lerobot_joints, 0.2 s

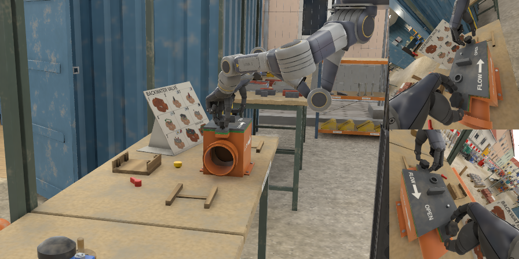R joints -29 21 36 102 13 -92 -41, 488 -131 206, 0 0 -100, 81 59 0, 47, tips 15 16 125, 24 78 126, 6 77 125, -10 41 66, -21 40 59. L joints 52 72 -100 94 79 -46 -12, 494 125 207, 0 1 -100, -59 81 1, 47, tips 15 -16 124, 24 -78 126, 7 -78 125, -10 -41 65, -22 -39 59. Torso joints 769. Base. Camera 211 1779 544, 22 -95 -21, -97 -23 0
{"right_j1.pos": -29.1, "right_j2.pos": 21.0, "right_j3.pos": 35.7, "right_j4.pos": 102.1, "right_j5.pos": 12.6, "right_j6.pos": -91.7, "right_j7.pos": -40.5, "right_grip.pos": 49, "right_thumb_x.pos": 15.0, "right_thumb_y.pos": 15.7, "right_thumb_z.pos": 124.5, "right_index_x.pos": 23.6, "right_index_y.pos": 77.8, "right_index_z.pos": 125.7, "right_middle_x.pos": 6.5, "right_middle_y.pos": 76.9, "right_middle_z.pos": 125.4, "right_ring_x.pos": -10.0, "right_ring_y.pos": 40.5, "right_ring_z.pos": 65.7, "right_little_x.pos": -21.0, "right_little_y.pos": 39.5, "right_little_z.pos": 59.3, "left_j1.pos": 52.2, "left_j2.pos": 72.3, "left_j3.pos": -99.9, "left_j4.pos": 94.5, "left_j5.pos": 78.6, "left_j6.pos": -45.9, "left_j7.pos": -12.2, "left_grip.pos": 49, "left_thumb_x.pos": 15.0, "left_thumb_y.pos": -16.1, "left_thumb_z.pos": 124.4, "left_index_x.pos": 23.7, "left_index_y.pos": -77.7, "left_index_z.pos": 125.8, "left_middle_x.pos": 6.8, "left_middle_y.pos": -77.7, "left_middle_z.pos": 125.4, "left_ring_x.pos": -10.3, "left_ring_y.pos": -40.7, "left_ring_z.pos": 65.4, "left_little_x.pos": -21.6, "left_little_y.pos": -38.9, "left_little_z.pos": 59.5, "t1.pos": 769.1, "forward.pos": 0.0, "left.pos": 0.0, "turn_left.pos": 0.0}

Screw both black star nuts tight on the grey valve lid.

{"right_j1.pos": -22.1, "right_j2.pos": 26.0, "right_j3.pos": 34.1, "right_j4.pos": 95.3, "right_j5.pos": 19.8, "right_j6.pos": -100.6, "right_j7.pos": -60.5, "right_grip.pos": 49, "right_thumb_x.pos": 15.0, "right_thumb_y.pos": 15.8, "right_thumb_z.pos": 124.6, "right_index_x.pos": 23.5, "right_index_y.pos": 77.8, "right_index_z.pos": 125.7, "right_middle_x.pos": 6.5, "right_middle_y.pos": 76.8, "right_middle_z.pos": 125.4, "right_ring_x.pos": -10.1, "right_ring_y.pos": 40.5, "right_ring_z.pos": 65.3, "right_little_x.pos": -20.7, "right_little_y.pos": 39.5, "right_little_z.pos": 59.3, "left_j1.pos": 53.6, "left_j2.pos": 63.0, "left_j3.pos": -95.7, "left_j4.pos": 101.0, "left_j5.pos": 52.3, "left_j6.pos": -54.6, "left_j7.pos": 17.0, "left_grip.pos": 49, "left_thumb_x.pos": 15.1, "left_thumb_y.pos": -15.9, "left_thumb_z.pos": 124.4, "left_index_x.pos": 23.5, "left_index_y.pos": -78.0, "left_index_z.pos": 125.7, "left_middle_x.pos": 6.8, "left_middle_y.pos": -77.7, "left_middle_z.pos": 125.3, "left_ring_x.pos": -10.3, "left_ring_y.pos": -40.7, "left_ring_z.pos": 64.8, "left_little_x.pos": -21.5, "left_little_y.pos": -39.1, "left_little_z.pos": 59.6, "t1.pos": 770.2, "forward.pos": 0.0, "left.pos": 0.0, "turn_left.pos": 0.0}
